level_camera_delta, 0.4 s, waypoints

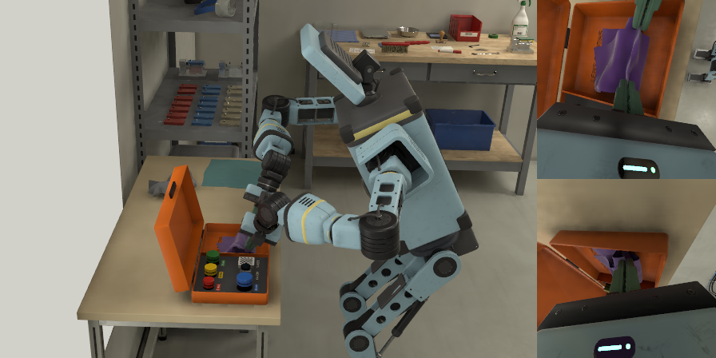R -24 1009 1858, -33 82 -46, 93 37 -1, 2. L -28 1009 1749, -32 82 47, 93 37 -2, 2. Base. Camera 1052, 1 41 91, 100 -3 0

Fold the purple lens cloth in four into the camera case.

R510508501500500500501 L510509499500500500498 B500500500
